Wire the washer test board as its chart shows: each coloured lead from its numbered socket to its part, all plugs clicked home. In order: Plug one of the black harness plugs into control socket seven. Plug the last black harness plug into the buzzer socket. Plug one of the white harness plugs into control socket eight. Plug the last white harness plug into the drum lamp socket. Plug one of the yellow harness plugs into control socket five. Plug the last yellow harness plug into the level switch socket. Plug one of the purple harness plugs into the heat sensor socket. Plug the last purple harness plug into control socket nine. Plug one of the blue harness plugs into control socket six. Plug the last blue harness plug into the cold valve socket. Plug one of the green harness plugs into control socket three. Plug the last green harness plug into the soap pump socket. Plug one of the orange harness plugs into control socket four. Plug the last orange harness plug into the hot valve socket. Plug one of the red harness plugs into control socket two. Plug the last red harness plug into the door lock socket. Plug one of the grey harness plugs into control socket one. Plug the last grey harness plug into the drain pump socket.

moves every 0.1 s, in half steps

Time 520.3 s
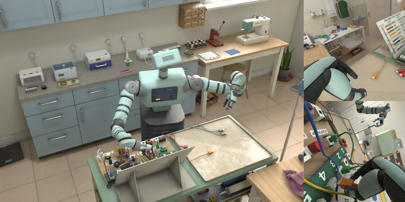C533 R490809569533592477590477537005t513527604i514552605m506538553e435798632 L608769638450586492484500599016t513481605i512441605m505464562e645785713

hold
hold
R500496500
hold
hold
hold
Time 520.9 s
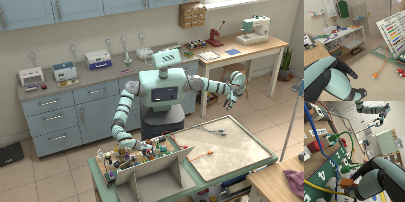C533 R491808568533592477590477537005t513527604i514552605m506538553e435798632 L608769638450586492484500599016t513481605i512441605m505464562e645785713

R493498510487500501500
R490498518475498502500t502518494i502483494
R490498519472498504500e486536522
R490498519472498504500
R493504517474498506500
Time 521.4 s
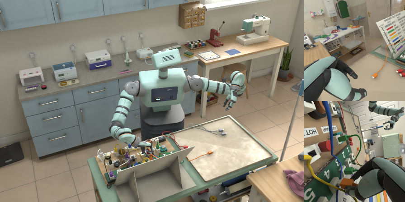C533 R488809572530585457590489542005t513528604i513553605m506538553e431806636 L608769638450586492484500599016t513481605i512441605m505464562e645785713

R497508512478500506500
R506506502488500503500
R509502495
R510500491
R510498491
